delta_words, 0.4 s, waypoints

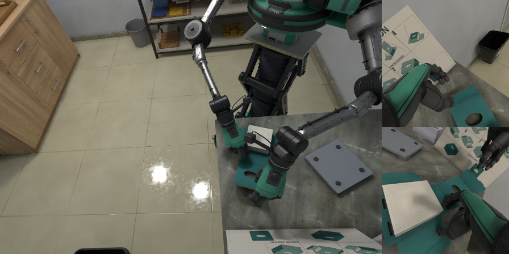R 112 814 415, 17 99 3, 32 -2 -95, 53, tips 13 14 125, 23 81 125, 6 82 127, -10 40 66, -21 39 59. L 126 714 210, -15 98 13, 34 -8 94, 41, tips 15 -19 124, 24 -75 125, 6 -74 125, -10 -40 66, -22 -39 60. Base. Camera 834, -10 83 54, 99 12 0

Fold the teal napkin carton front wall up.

R left 26 up 4 away 9 tipaway 1 cw 1 tipright 4 open 5t502497500i500501500m500501499r500500500l500500500 L left 27 up 8 near 26 tipaway 4 cw 1 tipright 5 close 1t500500500i499501500m500500500r500500500l500500500 B500500500
